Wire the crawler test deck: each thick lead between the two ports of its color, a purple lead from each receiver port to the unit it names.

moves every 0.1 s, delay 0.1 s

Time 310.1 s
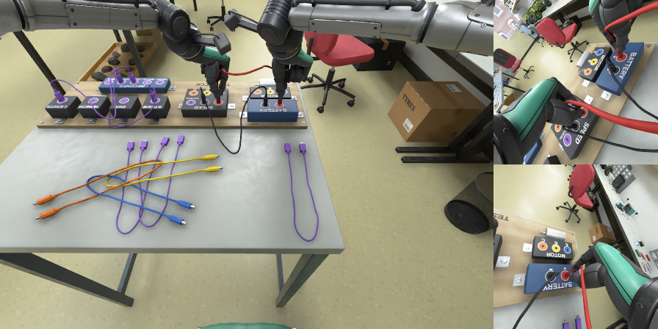C551 R516581378500600500549500587000t515540625i516555626m507544564r490541557l479541552e568522299 L476585383500600501451501413000t514462624i516447625m506457569r490459562l478460556e417516295 E500540

R500516501 L498517501
R500518501
R499518501
R499515501 L498512502
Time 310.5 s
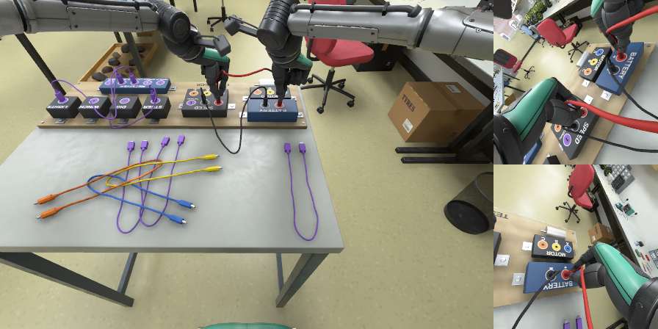C551 R516582378501600500549499587000t514540625i516554626m507545563r490542556l478542551e568523300 L476585383501600502451502413000t514462624i516447625m506457569r490459562l478460556e417516296 E500540

L498506502
R499509501 L499505502
R499504500
R499503500
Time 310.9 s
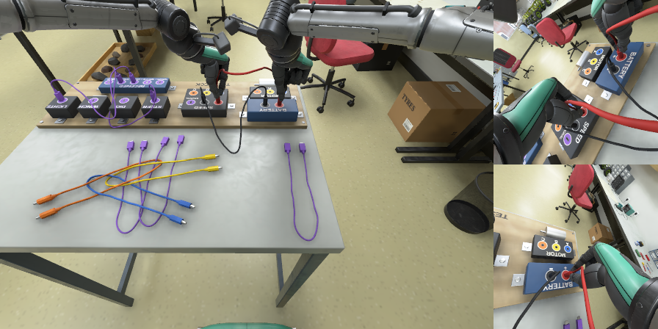C551 R516582378501600500549499587000t512540624i516553625m507545563r490542556l478542551e568523300 L476584383500600501451501413000t515462624i516447625m506457569r490459562l478460556e417516295 E500540

R499503500
hold
Ri503483492r500501499
hold
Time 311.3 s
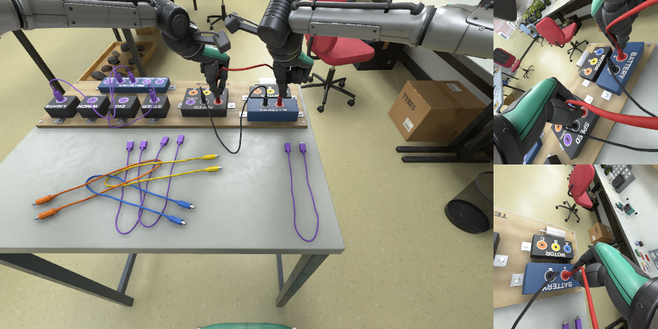C551 R517582378501600499549500587000t510547622i517550625m507545563r490542556l478542551e568523299 L476584382500600500451500413000t515463625i517448625m506457569r490459562l478460556e417516294 E500540

Rt507513494 L499505500
R498502500t506507497i501489495m500500502r500499502l500499501 L500504500t501495498i501503499m500500501l501500501
R499501500t506492501i499503499m500498507r500499504l501499503 L500502500t500503499i499494500m500500503r500500502l500500502
R500500500t505482503i498514501m500499507r500498508l501498507 L501501500t500509500i498487500m500500505r500501503
R500499500t505482502i497515501m500500506r500499505l501498507 L501499500t500510500i498486500r500501503l500500502
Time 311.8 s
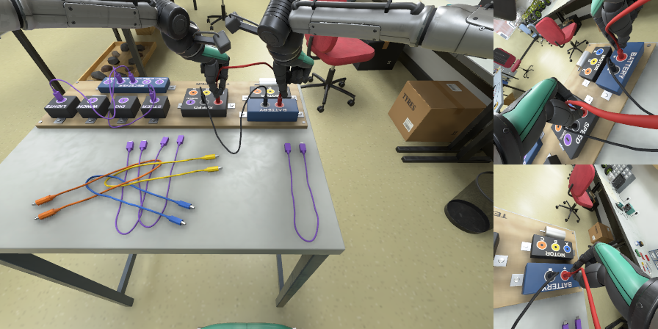C551 R517582378501600499549500587000t509546622i518551625m507545564r490542557l478541551e568523299 L476584382500600500451500413000t515463624i517447625m506457570r490459562l479460556e417516294 E500540

R500492500t504484502m499500506 L501494500t500509500i499489500r500500502
R501485499m500500502r500500502 L501487499t501503500i500496500r500500501
R511482493500498500500t501498500m500500502l500500501e514487493 L500479499t500501500l501501501e500489498
R521485486500494499500m500500501r500500502l500500501 L498473498e498486496
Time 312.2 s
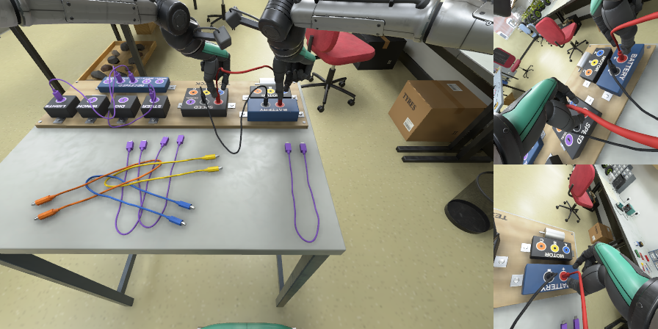C551 R517579377501600499549501587013t515527624i515565625m506544573r490541563l479539559e569522298 L476582382500600500451500413013t515473624i515433625m506457574r490459566l478460559e417515293 E500540

R527491483502485497500t499501500r500500502 L490469496501502501500
R525500483503475494500 L481471492502506503500
R519505485503468493500 L468485490505512505500t500499500
R515506488503466492500 L459502487507518507500
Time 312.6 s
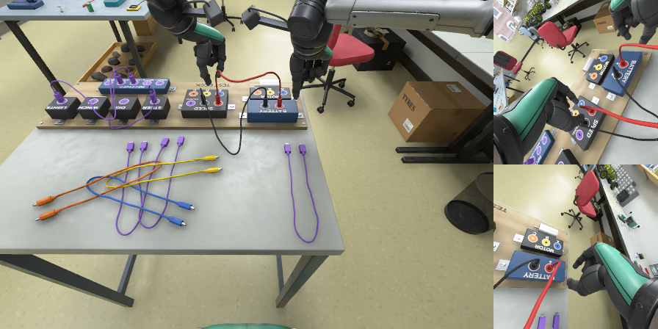C551 R526576372505600502531497595013t515527624i515566625m506544574r490541566l478539559e583519293 L473572381498600501449500414013t515473624i515434625m506457574r490460566l479461559e413510291 E500540

R512506489504466492500 L459516482509522508500e460511481
R512507489505467491500e530503478 L468520478511524509500e463511479
R512507488506468491500 L488520473513524510500e472507482
R512505487507468490500 L508518470515523509500e481503486
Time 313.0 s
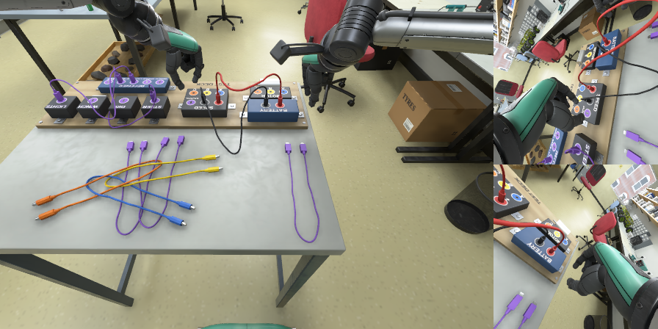C551 R532578368514598511484491598013t515527624i515566625m506544574r490541566l478539560e597520284 L458575374490598515427503432012t515472624i515434625m506457574r490460566l479461559e399513283 E500540

R511508486509468490500 L525515469516522509500
R510508485510469489500 L532511472518521508500
R507510484512470489500 L535509474519520507500e496504498
R505510484514471488500 L535508474520519506500e493514500
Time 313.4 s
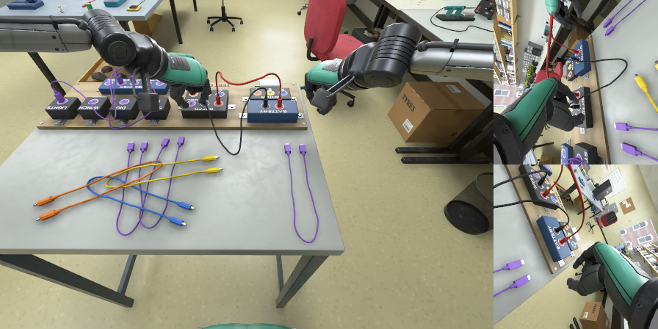C551 R537581363518594530442485580013t515527624i515566625m506544574r490541566l478539560e607523275 L465581364486590541409505459012t515472624i515434625m506457574r490460566l479461559e393513278 E500540

R501511483516472488500 L535509474522518505500
R499511483517473488500 L536508474523517504500
R496510483517473488500 L537509474522515503500
R493510484518473488500 L539508473520513502500
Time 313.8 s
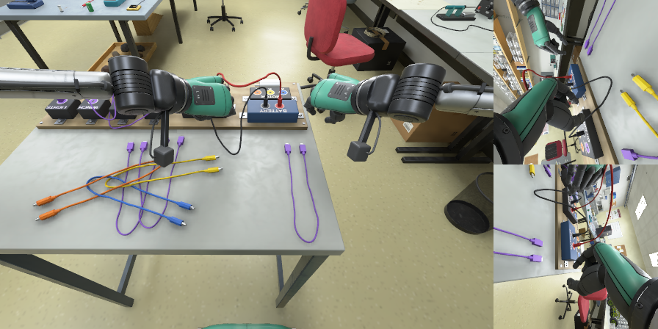C551 R538585358516581556414483548012t515527624i515566625m506544574r490541566l478539560e614527266 L480583354494574567401506485012t515472624i515434625m506457574r490460566l479461559e390521278 E500540

R489512483518473489500 L537509475515509501500
R487514481518474489500 L533509477510505500500
R486518479513481492500 L526511482505502500500
R487520479508490495500 L519512485
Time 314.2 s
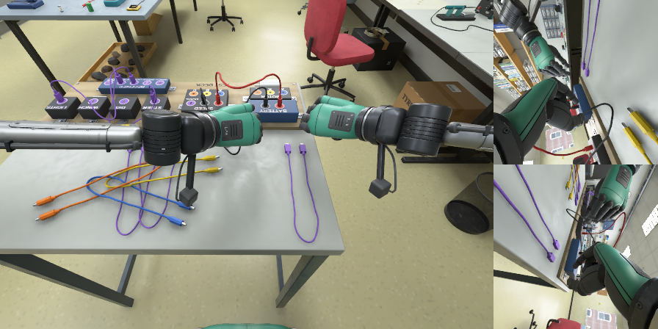C551 R533588351502563578401491510012t515527624i515566625m506544574r490541566l478539560e617531260 L494587345502558581400505499012t515472624i515434625m506457574r490460566l479461559e392534282 E500540

R491519483503496498500 L511511491
R497515489 L505510494
R500508495 L502506497
hold
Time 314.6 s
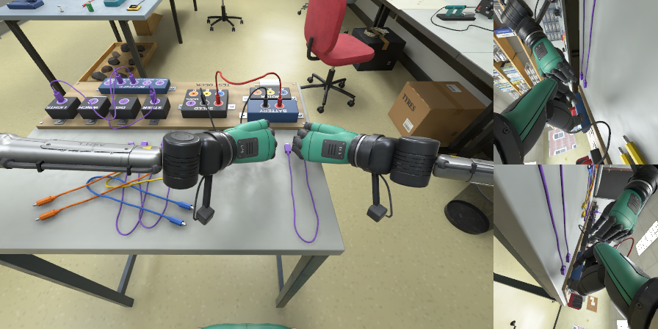C551 R529595345496557582400495499012t515527624i515566625m506544574r490541566l478539560e618538258 L500591340502557582400505500012t515472624i515434625m506457574r490460566l479461559e395540284 E500540

R500500500
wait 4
L500500500
hold
hold
R499503501t500502500i500499500 L500500500
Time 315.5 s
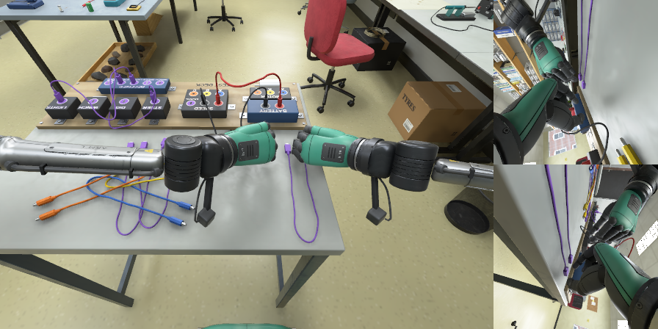C551 R530596344496557582400495499012t515527624i515566625m506544574r490541566l478539560e618538258 L500592340502557582400505500012t515472624i515434625m506457574r490460566l479461559e396540284 E500540

R498506502500499500500t501505499i501495499
R499509502t500501500i500499500
R500510501
R500509500
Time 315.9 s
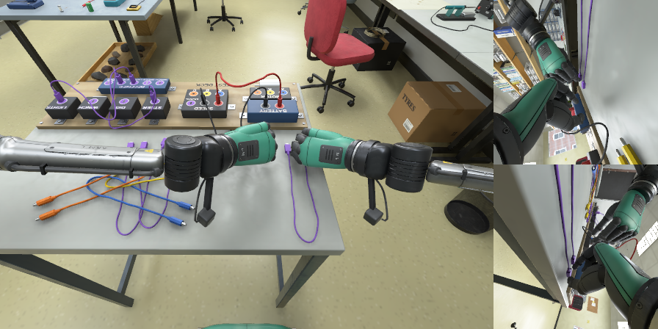C551 R529599345496557582400495499009t515530624i516564625m506544574r490541566l478539560e618539259 L500592340502557582400505500012t515472624i515434625m506457574r490460566l479461559e396540284 E500540

R500507500
hold
R500503500500500500500t503500500
hold
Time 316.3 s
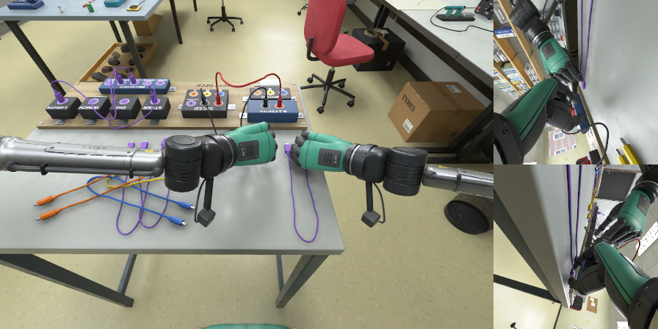C551 R529601345496557582400495498010t512529624i515565625m506544574r490541566l478539560e618541259 L500592340503557582400505500012t515472624i515434625m506457574r490460566l479461559e396540285 E500540

Rt504500501
Rt505500501
hold
R501503501t506500500e500506498
Re500511496
Rt507500500e500514495
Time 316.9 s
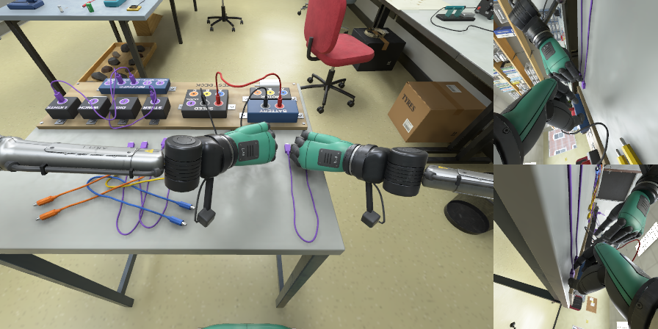C551 R529601345496556583400495498010t513529624i515564625m506544574r490541566l478539560e618542259 L500592340503557582400505500012t515472624i515434625m506457574r490460566l479461559e396540285 E500540

Re500514495
Rt507500501e500514494
Rt508500501e499515494
R501504500499500499500e499515494
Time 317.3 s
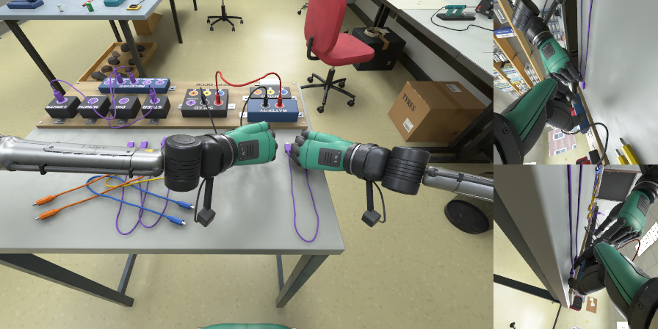C551 R529600345496556583400494498010t513529624i515565625m506544574r490541566l478539560e618547256 L500591340503557582400505500012t515472624i515434625m506457574r490460566l479461559e396540284 E500540

Re499515494
Rt509499500e498517493
Re498518492
Re497519492
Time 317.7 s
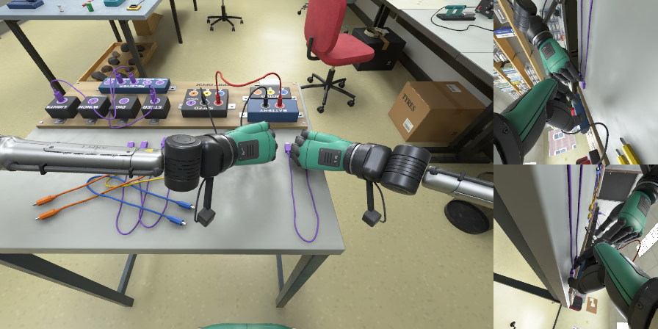C551 R529600345496556583400495498009t513529625i515565625m506544574r490541566l478539560e618553254 L500591340503557582400505500012t515472624i515434625m506457574r490460566l479461559e396540284 E500540

Re496520491
Rt510499500e495522490
R500504500e493524490
Rt509499500i500499500e491527489
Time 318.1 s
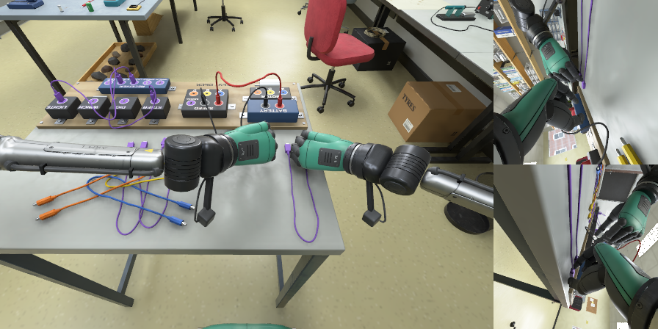C551 R529600345496556583400495498010t514529624i515565625m506544574r490541566l478539560e616560251 L500591340503557582400505500012t515472624i515434625m506457574r490460566l479461559e396540284 E500540

Rt503504501i500495500e492522490
Rt501504500
Rt502504500i501494500
Rt502506500i501493500
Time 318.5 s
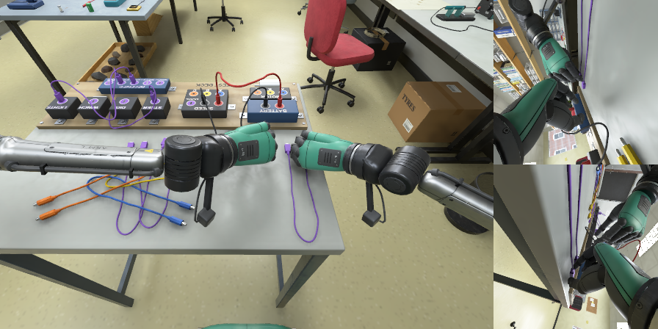C551 R529600345496556583400495499008t513530625i515563626m506544574r490541566l478539560e614568247 L500592340503557582400505500012t515472624i515434625m506457574r490460566l479461559e396540285 E500540

Ri501492499
Rt501505500i501491499
Rt502502500i501492499
Rt502508497i502488496m500500499r500500499l500500499
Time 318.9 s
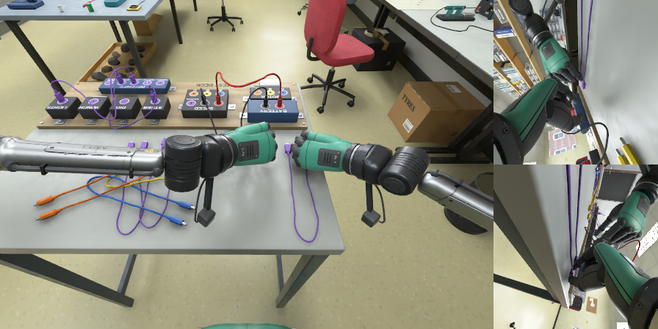C551 R529600345496556583400494499003t513534625i515560627m506544574r490541566l478539560e614568247 L500592340503557582400505500012t515472624i515434625m506457574r490460566l479461559e396540285 E500540

Rt503515495i503482493m500500497r500500497l501500497
Rt503519493i504478491
Rt503517494m500500497r500500497l501501497
Rm500500497r500500497l501501497
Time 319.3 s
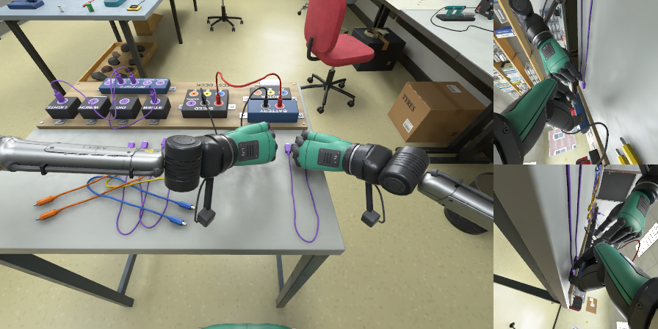C551 R529600345495556583400494499001t514536624i515559627m506544572r490541563l479539557e614568247 L500592340503557582400505500012t515472624i515434625m506457574r490460566l479461559e396540285 E500540

Rm500500497
R502504500m500500497r500500497l500500498
hold
Rm500500497r500501497l500500498
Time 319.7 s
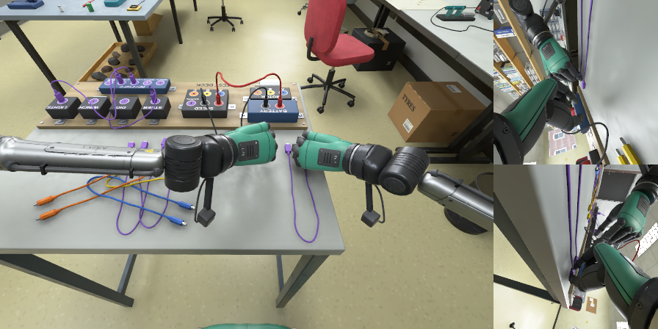C551 R529600345495556583400494499001t514536624i515559627m506544568r490541560l479540554e614568247 L500592340503557582400505500012t515472624i515434625m506457574r490460566l479461559e396540285 E500540

hold
hold
R502499500m500500497r500501498l500501499
R502492499
R505484499 L504500501
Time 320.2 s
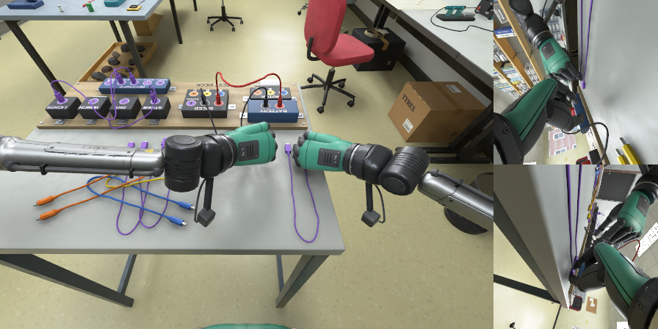C551 R529600345496556582400494499001t514536624i516559627m506544565r490542557l479540552e614568247 L500592340503557582400505500012t515472624i515434625m506457574r490460566l479461559e396540284 E500540

R510479500t502512496i503484494m500501499r499501499l500501499 L510499501
R521483500t501507498i502488496 L517499502
R531490500t501508498 L524500504e521499515
R535497500t502510497 L531501505500501500500
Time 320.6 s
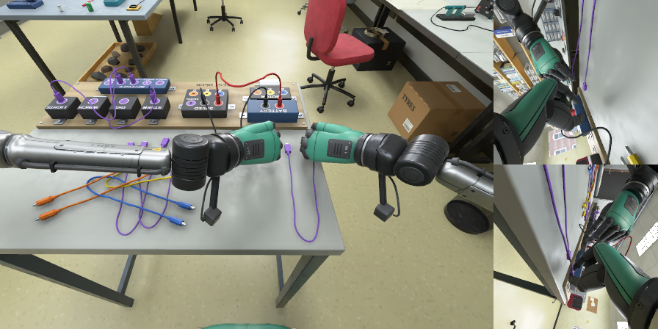C551 R533594345496557582400495499002t514534624i516558626m507545563r490543556l478542551e617562246 L504592341502557582400505500012t515472624i515434625m506457574r490460566l479461559e399541287 E500540

R532499500500499500500i501490497m500500501l500500501 L536502505
R524499500r500500501 L534504505
R518499500 L527509504
R510500500 L517513502
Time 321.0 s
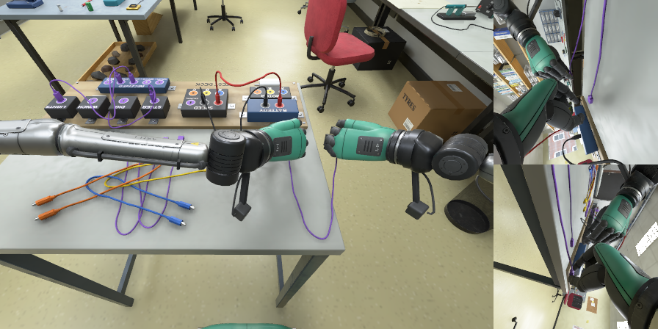C551 R545593345495557582400495498002t514534624i516558626m507545563r489543556l478542551e622549241 L515592343503557582400505500012t515472624i515434625m506457574r490460566l479461559e410541293 E500540

L508512501500501499500
L502509500
hold
hold
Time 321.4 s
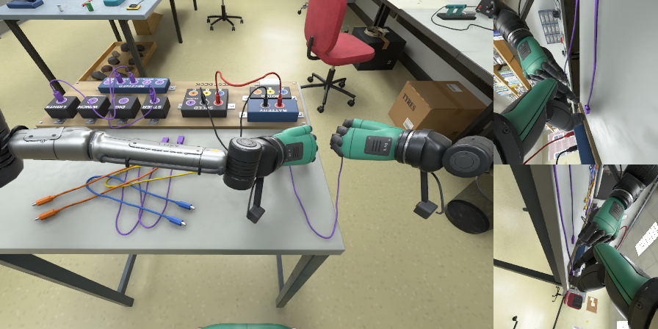C551 R548593345495557582400495498002t514534624i516558626m507545563r490543557l478542552e623548240 L521597344504557582400505501012t515472624i515434625m506457574r490460566l479461559e415545294 E500540

hold
L498503502t500499500i500502500
L497507504501501500500t500496499i500504499m500500499
L497511504t500499500i500501500m500499500
